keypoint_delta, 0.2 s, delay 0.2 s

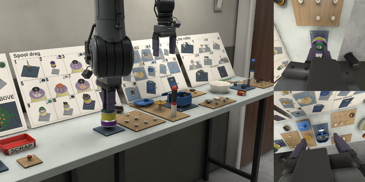R 124 222 1458, 0 100 0, 75 0 66, 94. L -99 363 1101, 0 100 0, 52 0 -86, 25. Camera 1254, 0 27 96, 100 0 0

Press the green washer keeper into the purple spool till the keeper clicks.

R500500500 L500507500487500522512499480
